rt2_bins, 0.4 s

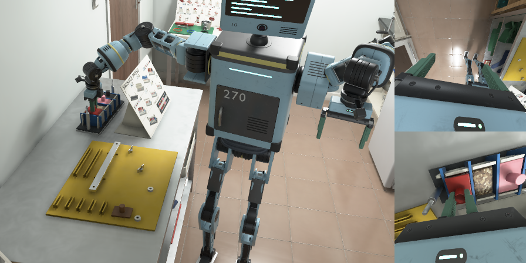R 43 -758 111, -9 -9 -99, -99 -13 10, 21. L 479 355 506, 0 0 -100, 0 -100 0, 110. Base. Camera 1564 244 1130, -81 -24 -54, -33 94 7

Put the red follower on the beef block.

0 125 126 121 144 112 128 255 128 128 128 128 128 128 0 128 128 128
